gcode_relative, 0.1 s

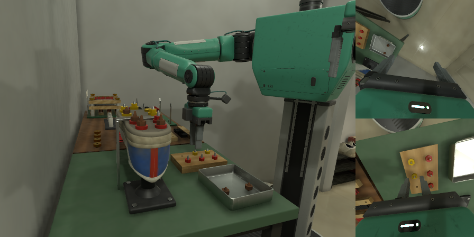R 488 -140 62, 1 0 -100, 40 92 1, 28. L 473 252 295, -1 0 -100, 0 100 0, 110. Camera 1001 299 286, -68 -70 -21, -72 69 4

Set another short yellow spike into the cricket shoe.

T1 G91 G1 X0.0 Y0.1 Z-6.0 A-0.5 B0.2 C0.5 S28.1
